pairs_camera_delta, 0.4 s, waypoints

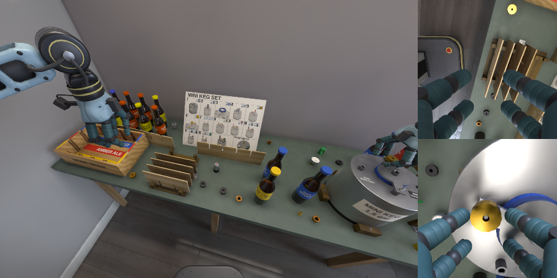R 631 68 521, 0 71 71, -3 71 -71, 34, tips 19 -25 131, 19 25 131, -19 25 131, -19 -25 131. L -263 -5 425, 0 70 71, 0 -71 70, 30, tips 18 23 131, 19 -23 131, -19 -23 131, -19 23 131. Base. Head 0 45. Camera 1370, 0 -70 -71

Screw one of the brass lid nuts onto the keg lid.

R: position x=+9 y=+11 z=-12 rotation rx=+0.3 ry=-42.2 rz=-42.1 grip=+1 thumb thumb_x=+0 thumb_y=+0 thumb_z=+0 index index_x=+0 index_y=+1 index_z=+0 middle middle_x=+0 middle_y=+0 middle_z=+0 ring ring_x=+0 ring_y=-1 ring_z=+0 | L: position x=+0 y=+0 z=+0 rotation rx=+0.1 ry=+0.0 rz=+0.0 grip=+1 thumb thumb_x=+0 thumb_y=+0 thumb_z=+0 index index_x=+0 index_y=+0 index_z=+0 middle middle_x=+0 middle_y=+0 middle_z=+0 ring ring_x=+0 ring_y=+1 ring_z=+0 | base forward=+0 left=+0 turn_left=+0.0
